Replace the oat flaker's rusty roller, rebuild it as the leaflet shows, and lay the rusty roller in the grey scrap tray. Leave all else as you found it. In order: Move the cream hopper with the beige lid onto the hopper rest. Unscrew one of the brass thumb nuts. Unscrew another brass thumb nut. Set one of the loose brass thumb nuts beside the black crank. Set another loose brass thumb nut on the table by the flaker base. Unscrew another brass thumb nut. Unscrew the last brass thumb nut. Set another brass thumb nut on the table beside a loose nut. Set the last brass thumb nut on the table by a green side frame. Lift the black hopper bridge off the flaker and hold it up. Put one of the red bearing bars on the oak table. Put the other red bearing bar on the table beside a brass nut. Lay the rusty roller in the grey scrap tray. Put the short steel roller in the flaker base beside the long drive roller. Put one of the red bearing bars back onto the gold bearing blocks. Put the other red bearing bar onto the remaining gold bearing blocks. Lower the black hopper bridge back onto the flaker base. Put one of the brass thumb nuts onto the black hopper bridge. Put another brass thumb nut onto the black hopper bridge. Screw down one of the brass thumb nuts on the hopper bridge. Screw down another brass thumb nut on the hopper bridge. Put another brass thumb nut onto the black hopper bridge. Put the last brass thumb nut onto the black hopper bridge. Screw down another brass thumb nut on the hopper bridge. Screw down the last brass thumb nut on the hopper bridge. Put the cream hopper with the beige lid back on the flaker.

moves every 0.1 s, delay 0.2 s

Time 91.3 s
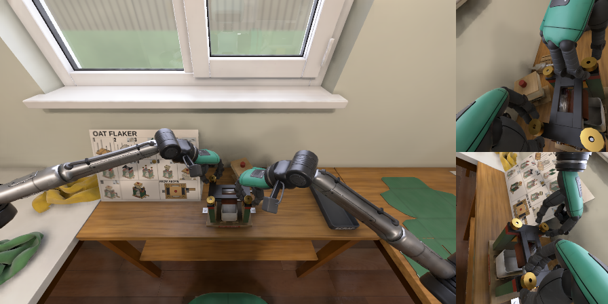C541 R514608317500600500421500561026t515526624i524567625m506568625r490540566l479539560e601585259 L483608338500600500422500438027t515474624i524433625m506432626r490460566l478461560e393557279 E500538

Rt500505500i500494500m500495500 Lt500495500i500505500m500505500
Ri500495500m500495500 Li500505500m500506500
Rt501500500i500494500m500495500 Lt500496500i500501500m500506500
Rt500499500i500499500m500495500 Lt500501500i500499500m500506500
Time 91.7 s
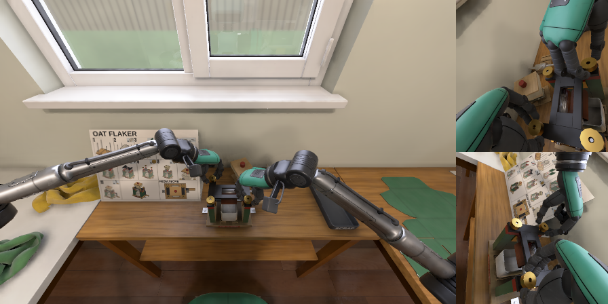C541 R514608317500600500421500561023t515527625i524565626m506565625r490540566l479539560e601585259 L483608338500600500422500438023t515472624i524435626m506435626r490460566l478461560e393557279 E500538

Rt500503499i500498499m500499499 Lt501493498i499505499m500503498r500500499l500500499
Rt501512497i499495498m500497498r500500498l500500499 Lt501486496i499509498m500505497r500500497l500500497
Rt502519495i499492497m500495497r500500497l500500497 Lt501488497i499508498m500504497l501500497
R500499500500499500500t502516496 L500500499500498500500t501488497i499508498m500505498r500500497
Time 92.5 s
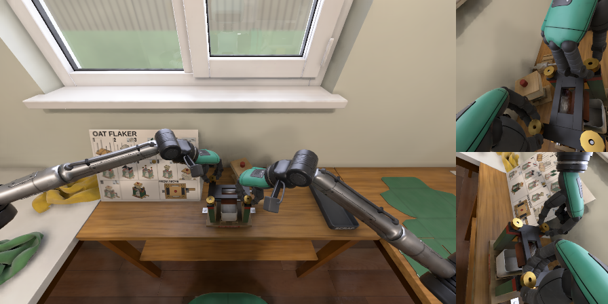C541 R514608317500600500418500557017t515529624i524562625m507561625r490540563l479539557e601585259 L483608338500600500425500434017t515469624i524436626m506438625r490460562l479460556e393557279 E500538

R500496499500481501500t498516495i499489497m499495498l500500498 L500497499500481500500t503484495i498510497m499508497l500500498e503500503
R499494499500482501500t498517494i499488496m499494497r500501497l500500498 L500495500501483500500t503481494i498511497m499508497r500499497l500499498
R500486500500489500500t500519494i498487496m500492497r500501497l500501498 L500486500501489500500l500499498
R501479502l500501498 L499479498500496500500
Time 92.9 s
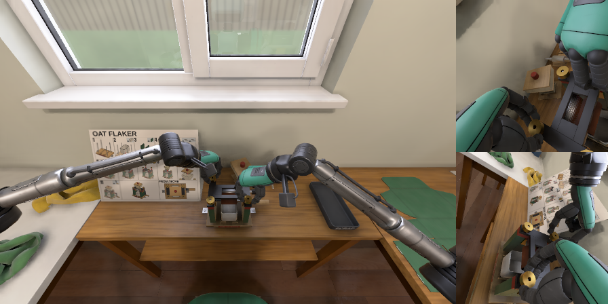C541 R514607317500600500405500530017t515530624i524563626m506561625r490540560l479540554e601582263 L483607338500600500448500414017t515469624i524436626m506439625r490460559l479460553e394558279 E500538

R507478515500503500500i498489496r500501498 L491479492499503500500r499499499l500499499
R514484529500507500500t503519494l500501499 L481486484500507500500
R524501535500509500500 L474503477500509500500
R532516535500510500500r499501499 L472521473500511500500i498511496r500498499
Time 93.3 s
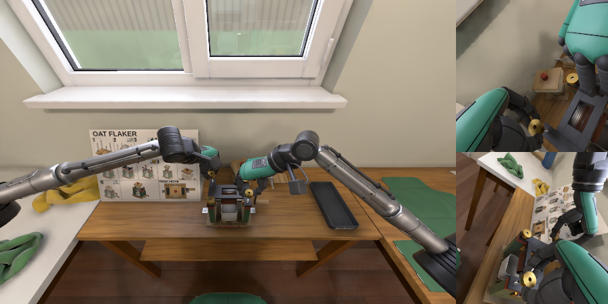C541 R515600320500600500403500525017t514530624i524562626m507561625r490541557l478541552e600580266 L482600337500600500452500412016t515469624i524436626m506439625r490459557l478459552e393556279 E500538

R537529530500511500500 L473533474500511500500
R536536525500511500500 L476538477499511500500
R534542519501511499500 L480542481499511500500
R531545513501511499500 L483544484500510500500
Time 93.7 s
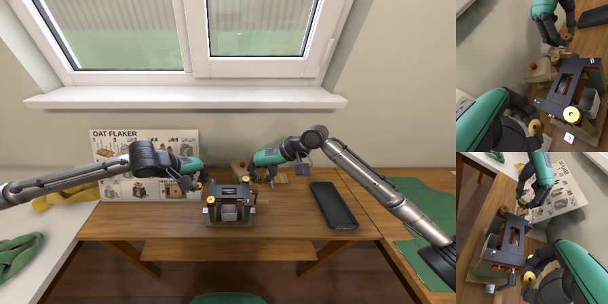C541 R527605334500600499408500538017t514530624i525562625m507561625r490542556l478542551e602579265 L471607327500600501440501420016t515469624i524436625m506439625r490457556l478458551e382554265 E500538

R527549506501510500500 L486546487500510500500
R523549500501510500500 L489546490500510500500e500506496
R515544493501509499500 L494540494500509500500
R508536490500507499500 L497532497500506500500
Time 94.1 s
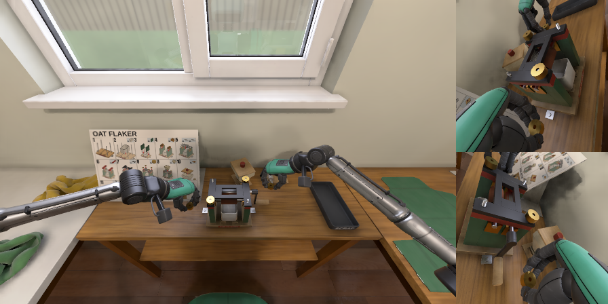C541 R540624340500600500415500552017t514530624i525562625m507561625r490542556l478542551e605582258 L463626320500600500428500430016t515469624i524436625m506439625r490457556l478458551e378556257 E500538

R503528493500504500500t504519493i497489496r500501500 L499526498500503500500
R501521497 L500521499
R500512499 L500511500
hold
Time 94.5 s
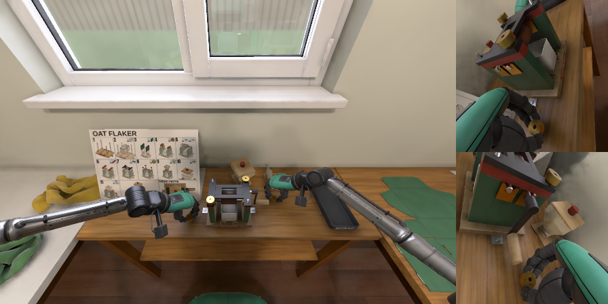C541 R545642337500600500421500561017t515530624i524562625m507561625r490543556l478542551e605585251 L461641318500600500422500438016t515469624i524436625m506439625r490457556l478458551e380560258 E500538

hold
L500501500
Rt502515496i499491497m499495498 Lt502486496i499508498m500505498
Rt501505499i500497499m500498499 Lt500495499i500503499m500502499
R500500500t500499500i500501500m500501500 L500500500t500501500i500499500m500499500
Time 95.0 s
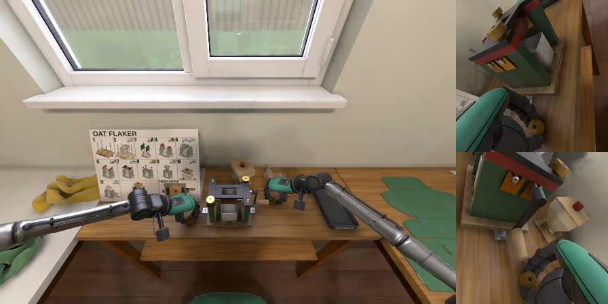C541 R545643338500600500421500561017t515530624i524562625m507561625r490543556l478542551e605585251 L461643318500600500422500438016t515469624i524437625m506439625r490457556l478458551e380560258 E500538

R500499500t500499500 L500499500t500501500i500499500m500499500
R500497500t500499500i499502500m500502500 L500497500t500502500i500498500m500498500
R499487500t500498500i500502500m500503500 L500488500t500502500i500498500m500498500
R498476500t500495500i500506500m500508500r500499501l500499501 L500476500t500506500i500494500m500493500r500501501l500501501
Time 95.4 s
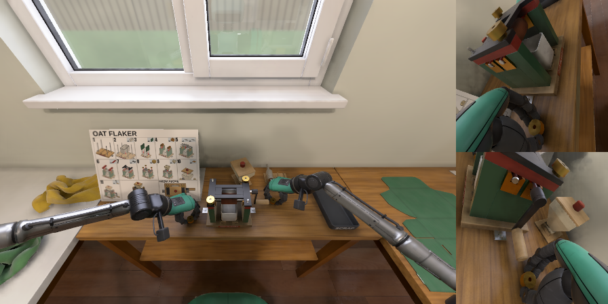C541 R545643337500600500421500561020t515528624i524564626m507562625r490543556l478542551e605585251 L461643318500600500422500438020t515471624i524435625m506438625r490457556l478458551e380560258 E500538

R494468502t500494500i500506500r500500503l500500503 L501464501i500495500m500493500r500501502l500500503
R488463503t500497500r500499504l500499503 L504456501i500497500r500502506l501502505
R482459505r500497505l501498506 L508449503r500501504l500501503
R477457506r500498506 L514446504r500501507l501503504
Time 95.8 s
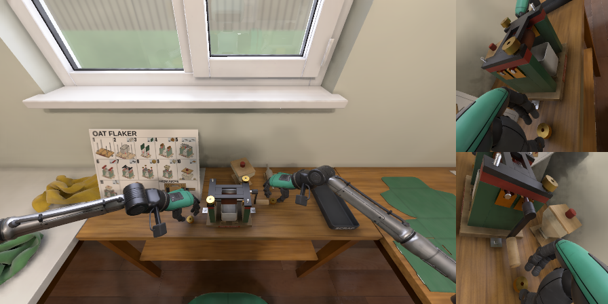C541 R544635338500600500421500561030t515524624i524569626m507569625r490542557l478541552e606583252 L461634318500600500422500438030t515476624i524430625m506432625r490458557l478459552e379557257 E500538

R474456506l500500503 L520446505r500501505l501501503e504488515
R473456506r500501503l500500502 L526450506r500501503
R472457507r500500502 L531458508r500500502
R471459507 L532470509r500500501l500500501
